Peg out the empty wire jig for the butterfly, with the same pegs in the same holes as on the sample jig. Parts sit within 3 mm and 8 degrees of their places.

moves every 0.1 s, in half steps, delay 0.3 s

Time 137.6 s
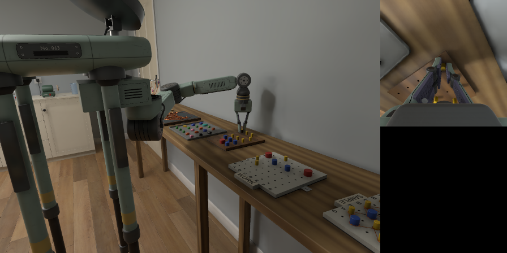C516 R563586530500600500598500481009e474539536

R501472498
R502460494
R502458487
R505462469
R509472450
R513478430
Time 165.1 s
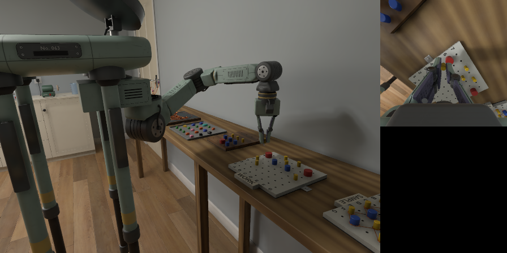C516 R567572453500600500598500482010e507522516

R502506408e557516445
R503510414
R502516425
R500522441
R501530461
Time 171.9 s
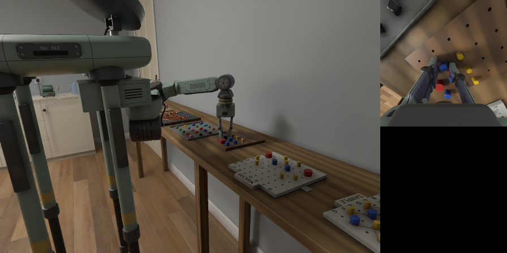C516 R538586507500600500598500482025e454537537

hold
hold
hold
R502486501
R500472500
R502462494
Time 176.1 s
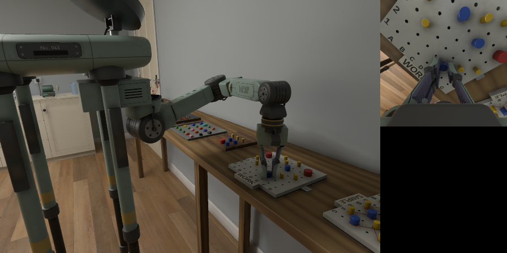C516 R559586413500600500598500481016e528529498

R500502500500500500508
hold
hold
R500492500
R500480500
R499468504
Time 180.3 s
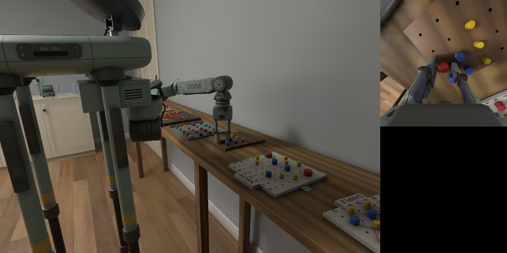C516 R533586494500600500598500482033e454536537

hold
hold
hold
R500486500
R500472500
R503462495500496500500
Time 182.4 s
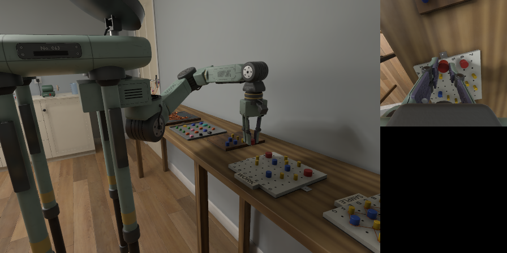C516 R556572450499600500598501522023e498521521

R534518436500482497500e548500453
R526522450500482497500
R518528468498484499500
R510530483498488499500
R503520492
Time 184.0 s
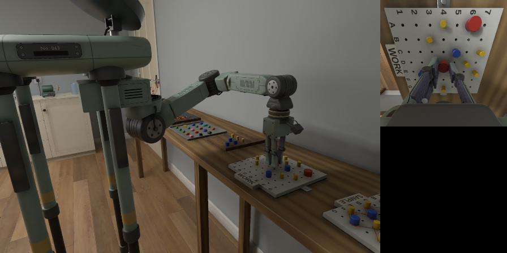C516 R569583426500600500589501545023e522525503

hold
hold
R500502500500500500510
R500502500500500500508
hold
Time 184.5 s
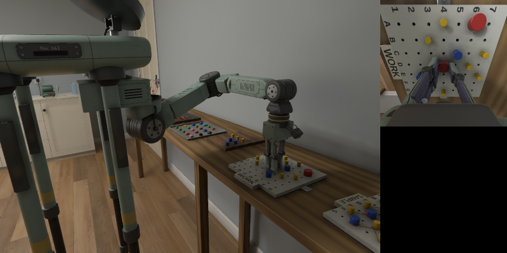C516 R568586426500600500589501545023e522526503

hold
R500492500
R502478501
R500466503
R495460507
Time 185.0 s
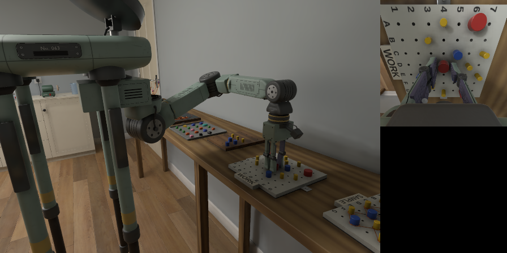C516 R568586426499600500589501545031e522526503

R489460519500500500495
R482466536
R471476555
R465484571
R459488579
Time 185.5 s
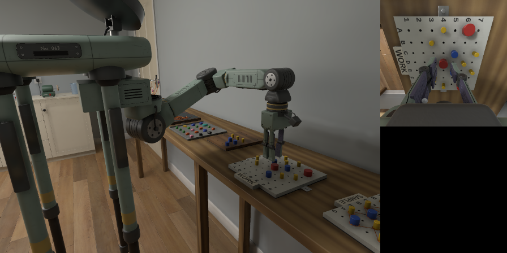C516 R567576429500600499589500545031e520522504

R456490582
R456494586
R457498585
R454502585
R455502584
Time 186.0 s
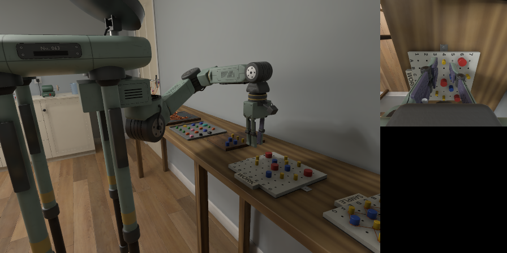C516 R557573447500600499589500545026e503522519

R457506585
R459508581
R462514574
R469520557
R478528541e451500507
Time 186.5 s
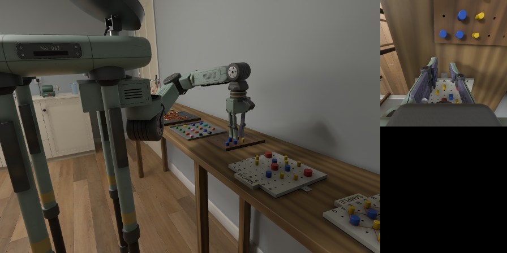C516 R544573472500600499589500545026e480528531

R487532525e463486501
R494526513
hold
R500502500
hold
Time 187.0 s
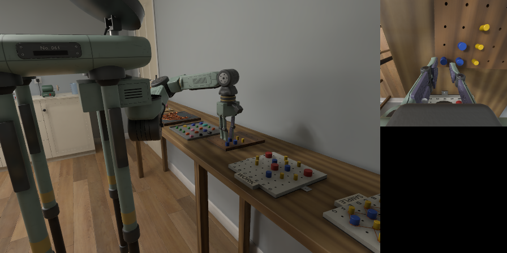C516 R537579484500600499589500545026e464531535

hold
R501512498
R501522498
R500524500
R500522500
R500512500
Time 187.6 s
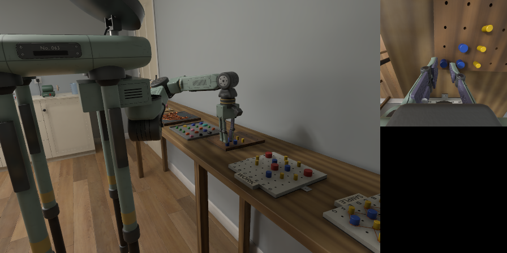C516 R537582485500600500589500545026e463532536

hold
hold
R500500500500500500474
hold
hold
hold
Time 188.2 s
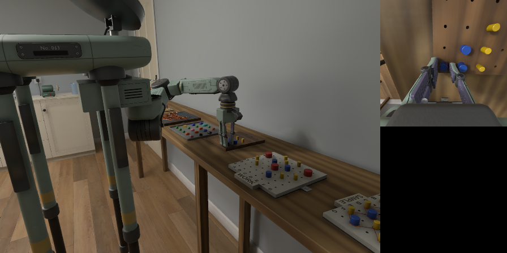C516 R537586485500600500589500545026e464534536

hold
hold
hold
hold
R502486501
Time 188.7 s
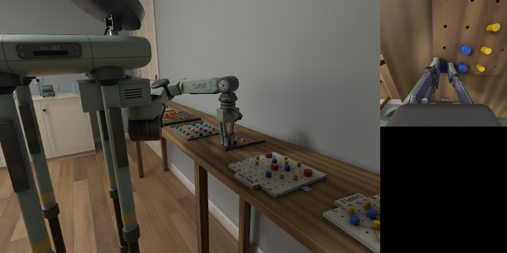C516 R537586485500600500589500545016e464534536

R500472500
R502462494
R503458485
R509464467
R515470447
R519478428
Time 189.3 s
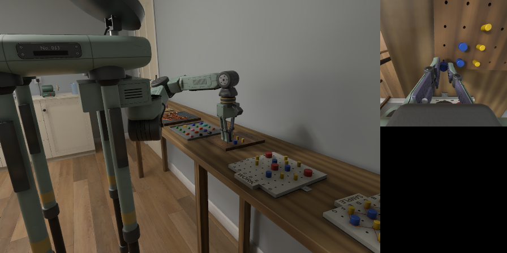C516 R538580484500600500589500545016e464531536

R522484410
R524490404
R525494403e589488465
R526498401e598506462
R526504398e595500452
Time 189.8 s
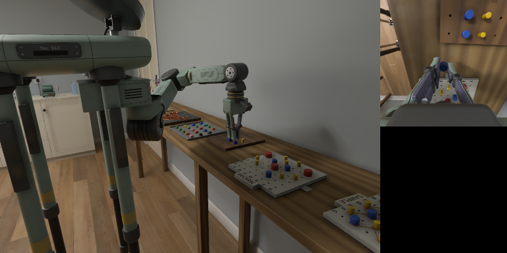C516 R543573465500600500589500545016e478523530

R525508400e593508448
R523510409e589520448
R520518423e570516454
R517524438
R511528461
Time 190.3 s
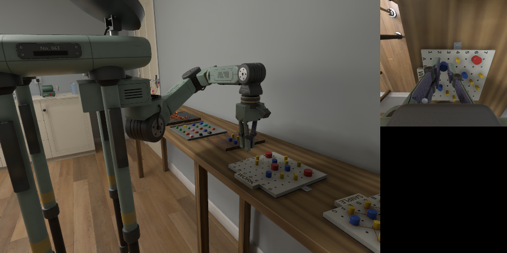C516 R549573438499600500589501545016e504521518

R504530481
R500520493
hold
R500500500
hold
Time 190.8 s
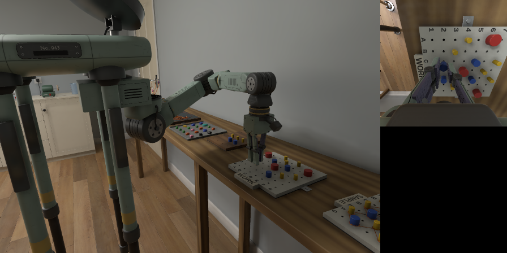C516 R553580426499600500589501545016e517524509

R500502500
R500508500
R500514500
R500516500
R500516500
R500516500
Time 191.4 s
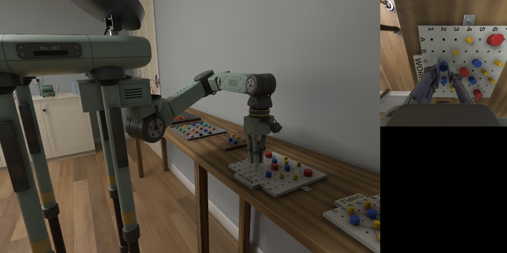C516 R553581426500600500589501545016e517525509

R500516500
R500510500
hold
hold
R500502500500500500510
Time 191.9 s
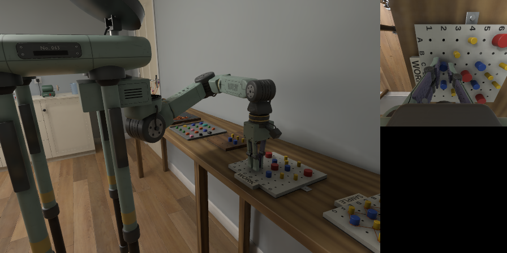C516 R553586426500600500589501545016e518527509

R500502500500500500508
hold
hold
R500492500
R500478500
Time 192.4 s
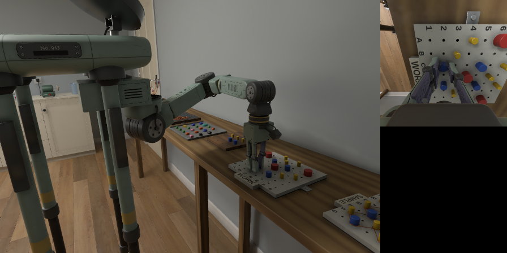C516 R553586426500600500589500545024e518527509

R500466503
R499460509
R497460525
R495466545
R492474566
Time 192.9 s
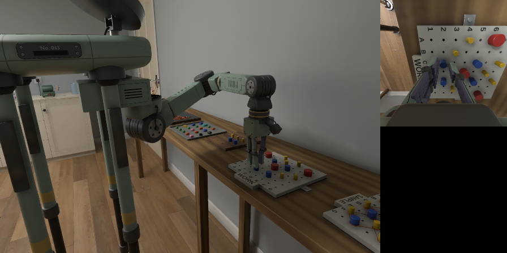C516 R553581426500600500589500545024e517525509

R490482583
R486488596
R484492602
R486496603
R486498606
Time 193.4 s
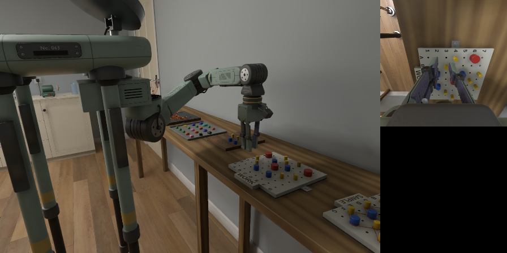C516 R551573443500600499589500545024e506524518

R486502603e420510534
R485502604502498501500e413494526
R485504604e422502520
R486508598e431512517
R489516588e434496510
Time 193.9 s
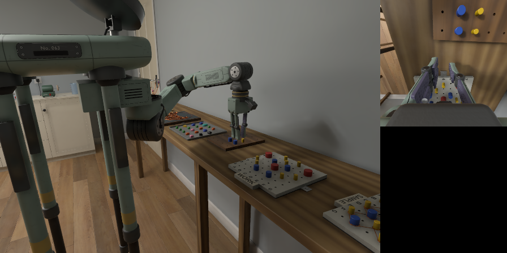C516 R546573472500600499589500545024e484530531

R491520575e445492505
R493524551e467508506
R496532529e481516506
R498528516
R499512504
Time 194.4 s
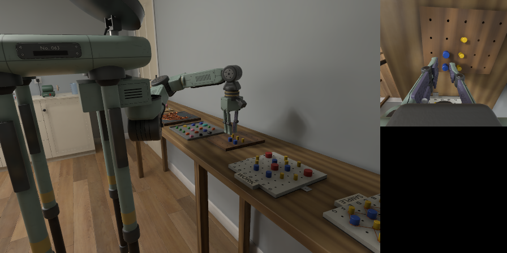C516 R543576495500600499589501546024e464530535

hold
hold
R500512500
R502522501
R502524501
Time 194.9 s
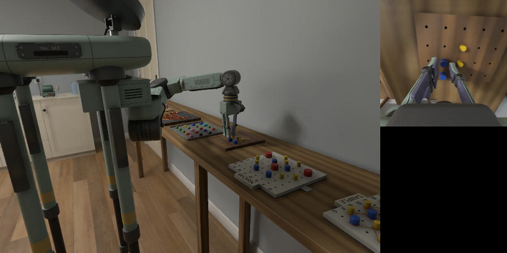C516 R542581498500600500589500546024e462533536

R501520498
R500512500
hold
hold
R500500500500500500476
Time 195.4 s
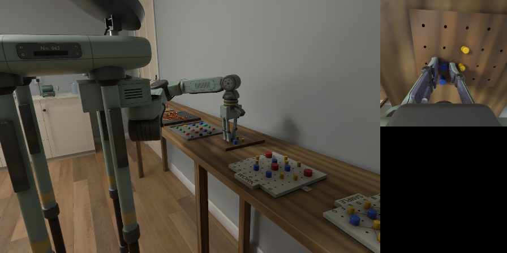C516 R543586498500600500589500546024e462535537

hold
hold
hold
hold
hold
hold
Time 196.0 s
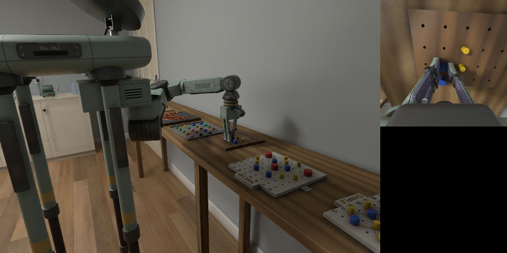C516 R543586499500600500589500546017e462535537

hold
R500486500
R501470498
R500462493
R500460486
R502462467
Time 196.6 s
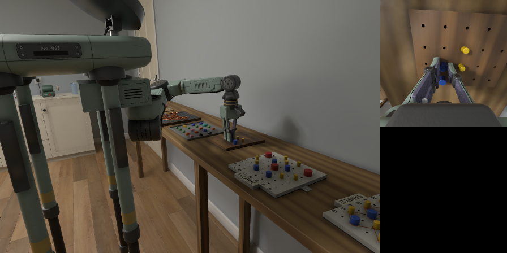C516 R543585499500600500589500546016e462535537

R504470446
R506480426
R507484411
R505490403
R506496399
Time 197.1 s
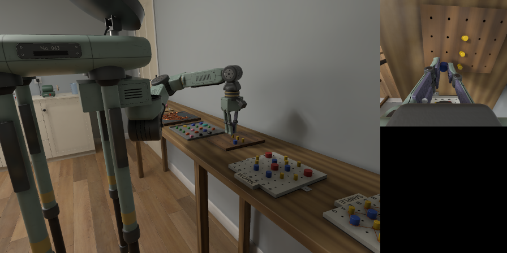C516 R543575491500600500589500546016e466528535

R505500396
R506504399e577494471
R505508403498502499500e584514471
R506512406e582508465
R504516422
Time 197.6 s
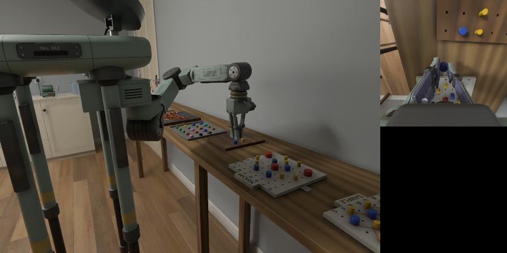C516 R545573464500600500589500546016e482520528

R504522436e556512473
R503528461e546536486
R502532480e531536495
R501520491
R500506497
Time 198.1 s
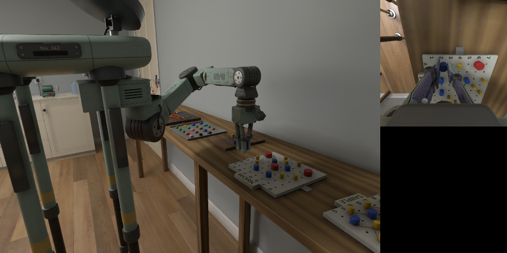C516 R546576441500600500589500545016e502522520

hold
R500500500
R500502500
R500508500
R500514500
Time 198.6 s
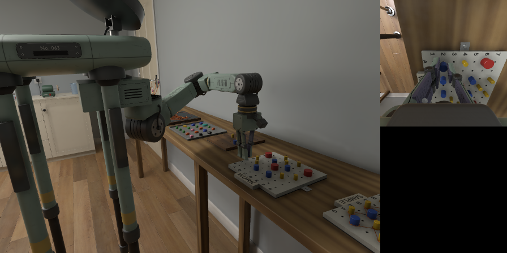C516 R547581438500600500589500545016e506527519

R500516500
R500514500
R500514500
R500516500
R500510500
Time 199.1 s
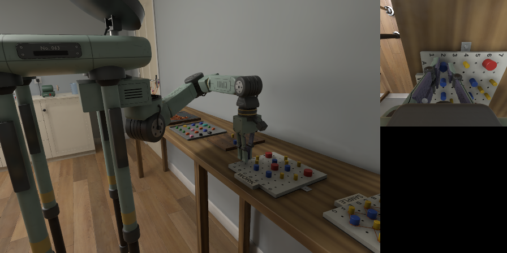C516 R547584438500600500589500545016e506528519

hold
hold
R500502500500500500510
R500502500500500500508
hold
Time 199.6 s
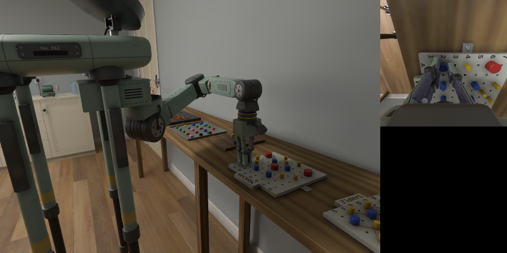C516 R547586438500600500589500545016e507529519

hold
R500492500
R500478500
R500466503
R501460508
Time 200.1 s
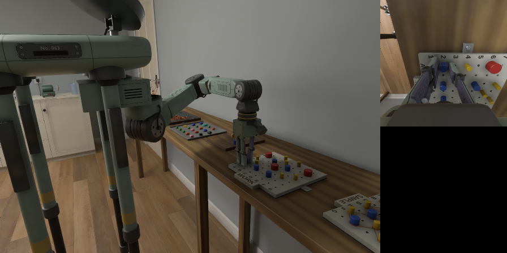C516 R547586438500600500589500545024e507529519

R500460524500500500496
R500468544
R501476567
R505482587
R502488597
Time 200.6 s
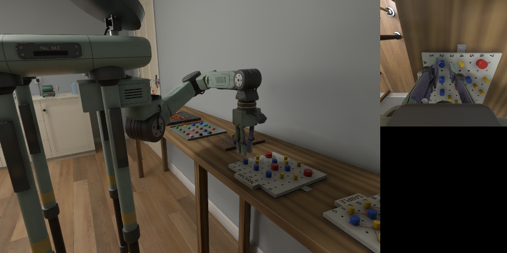C516 R547577442500600500589500545023e504526520

R502492604502500501500
R502496604e429506528
R502498604e424488520
R503500603
R503500606
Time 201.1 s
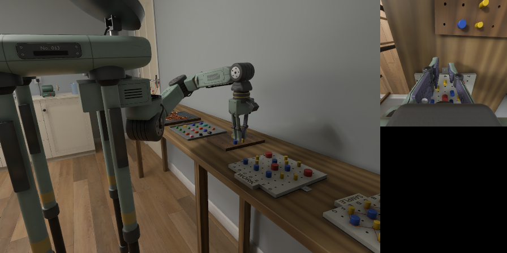C516 R547573468500600499589500545020e487530530

R503504603e449504510
R503508600e449486503
R502514590e460496504
R503520576e474510506
R503526551
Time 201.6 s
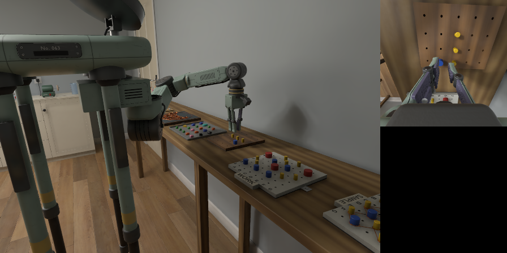C516 R548573496500600499589501545020e470531535

R501532530
R500528514
R499514504500500500500
hold
hold
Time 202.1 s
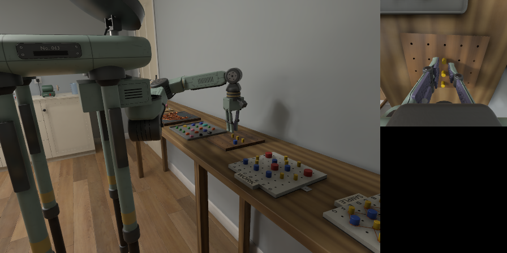C516 R548579511500600500589500545020e463533536

hold
R503512500
R503522500
R502524501
R500520500
R500512500
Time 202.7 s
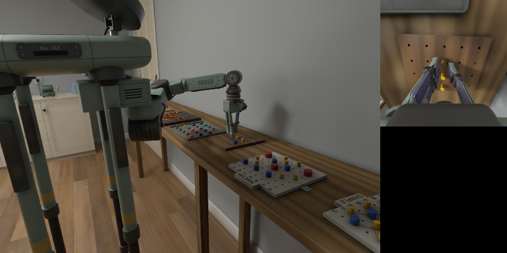C516 R548583512500600499589500545020e462534536

hold
hold
R500500500500500500480
hold
hold
hold
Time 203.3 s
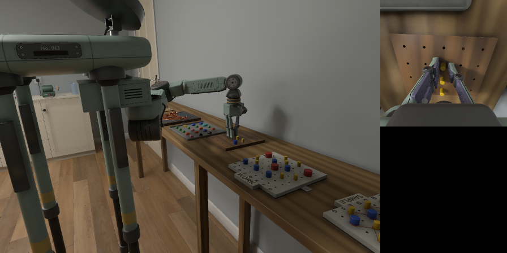C516 R548586512500600500589500545020e462537537

hold
hold
hold
hold
R500486500
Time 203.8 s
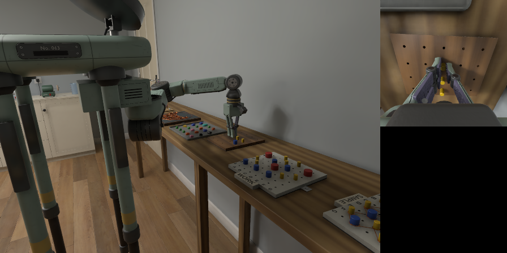C516 R548586512500600500589500545010e462537537

R500470500
R499460494
R498460486
R499464467
R498470444
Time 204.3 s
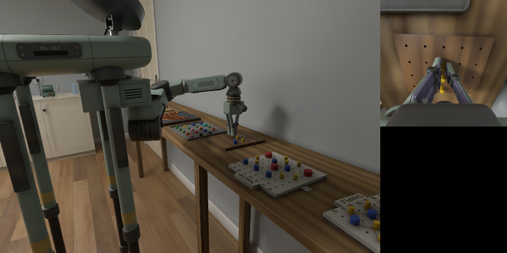C516 R548583512500600499589500545010e462535537

R496478423
R493484409
R494490402
R494496398
R495500396
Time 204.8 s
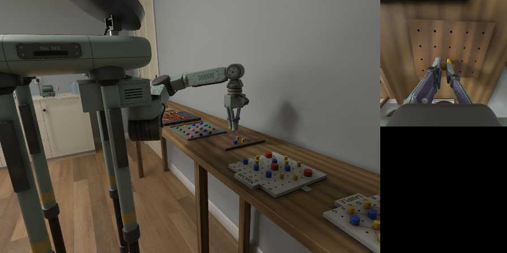C516 R548574503500600500589500545009e466529535

R494500398
R493500397
R493500399e566494476
R495500401e577510474
R494504398e579500465
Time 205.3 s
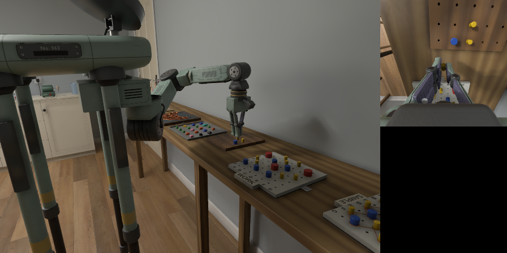C516 R546573475500600500589500545009e478522530

R495508401e579504461
R494510408e581514459
R495518420e568512460
R495524438
R497528459
